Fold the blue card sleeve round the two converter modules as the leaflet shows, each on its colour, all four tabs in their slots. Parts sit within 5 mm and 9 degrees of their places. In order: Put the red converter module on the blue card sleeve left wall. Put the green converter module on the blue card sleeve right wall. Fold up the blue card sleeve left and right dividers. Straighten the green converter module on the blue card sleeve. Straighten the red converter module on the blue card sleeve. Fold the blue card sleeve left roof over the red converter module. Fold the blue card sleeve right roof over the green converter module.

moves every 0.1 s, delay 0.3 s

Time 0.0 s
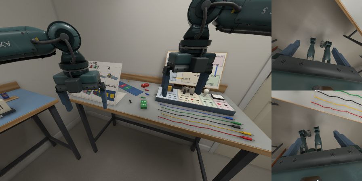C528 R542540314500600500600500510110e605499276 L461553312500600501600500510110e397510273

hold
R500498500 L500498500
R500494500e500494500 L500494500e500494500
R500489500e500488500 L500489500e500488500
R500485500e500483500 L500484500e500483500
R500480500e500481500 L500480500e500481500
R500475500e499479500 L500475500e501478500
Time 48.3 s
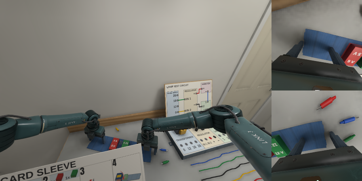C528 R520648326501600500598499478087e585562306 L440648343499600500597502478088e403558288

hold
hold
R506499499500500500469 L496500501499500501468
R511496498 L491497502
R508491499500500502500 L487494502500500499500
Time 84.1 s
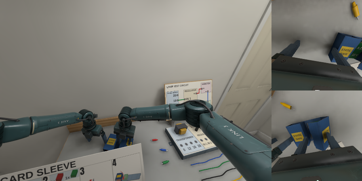C528 R485633334490599502597510479061e559559312 L442644340513599497597486479109e398556285

R490508502
R493506501
R496504501
R499502500500500500500
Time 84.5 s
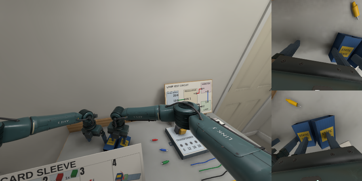C528 R477635335493600501598507479061e549561311 L442644340513599497597486479110e398556285

hold
hold
hold
hold
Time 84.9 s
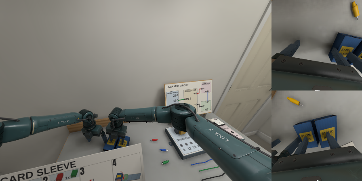C528 R475637336493600501598507479061e547562310 L442644340513599497597486479110e398556285

hold
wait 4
R500503501
R501504501
R500503500
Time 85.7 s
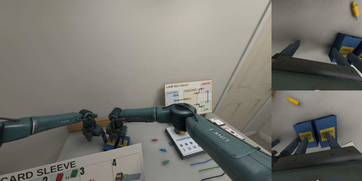C528 R475637336493600501598507479061e547562310 L442644340513599497597486479110e398557285

R499502500
R498502500
R498503500
R499503500
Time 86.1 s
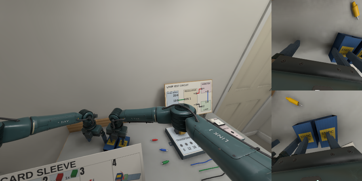C528 R475638336493600502598507479061e547563310 L442644340513599497597486479110e398557285

R500503500
hold
hold
hold
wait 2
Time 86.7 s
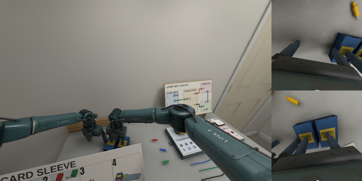C528 R475638336493600502598507479061e546563310 L442644340513599497597486479110e398557285

R509491500500500500540 L494485501
R521480500500500500540 L488468502500500501500
R534475502500500501540 L484455504501500503500
R545478503500500500536 L484451504501500505500
R550481504 L486458503501500505500
R550482505 L489469502500500504500
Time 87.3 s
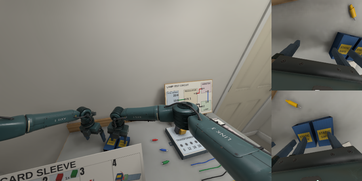C528 R479634336494600502598506479074e551560311 L440638340512599497597487479110e396553283

R550482504 L494483501500500502500
R548483503499500499500e541485491
R540485503
R528489503500500499500
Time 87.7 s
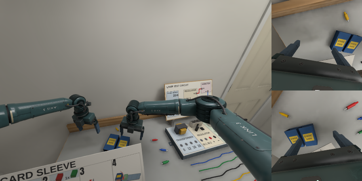C528 R500625337493600502598507479110e572554311 L433619342506600499598494479110e392544281

R515494502
hold
R500501499
hold
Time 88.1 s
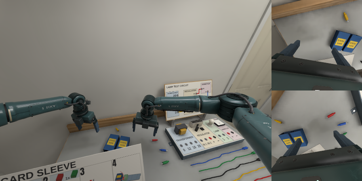C528 R518618338494600502598506479110e588549306 L433619342505600499598495479110e392543281

hold
hold
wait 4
B494500500
B484500500
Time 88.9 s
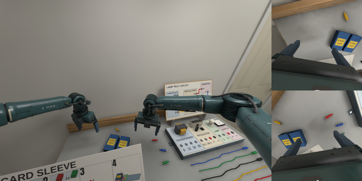C528 R519618338494600502598506479110e588549306 L433619342505600499598495479110e392543281

R500499498 L500499498 B480500500
B487500500
hold
hold
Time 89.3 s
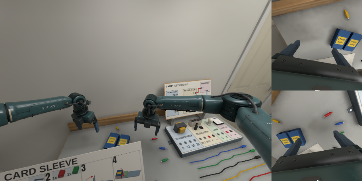C528 R519619338495600501598506479110e588549307 L433619342505600499598495479110e392544281

hold
hold
hold
hold
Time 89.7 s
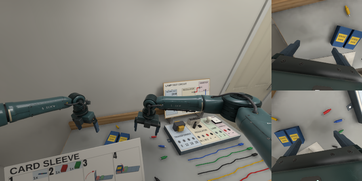C528 R519619338495600501598506479110e588549306 L433619342505600499598495479110e392543280

hold
hold
hold
hold
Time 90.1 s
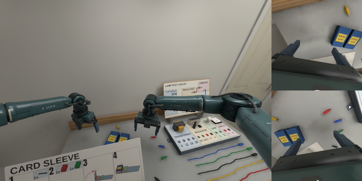C528 R519619338495600501598506479110e588549306 L433619342505600499598495479110e392543280

hold
hold
hold
hold
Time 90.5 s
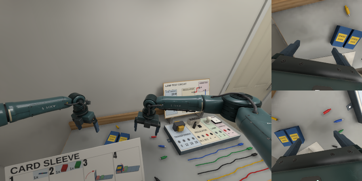C528 R519618338495600501598506479110e588549306 L433619342505600499598495479110e392543281

hold
hold
hold
hold
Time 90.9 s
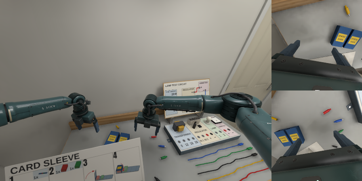C528 R519618338495600501598506479110e588549306 L433619342505600499598495479110e392543281

done
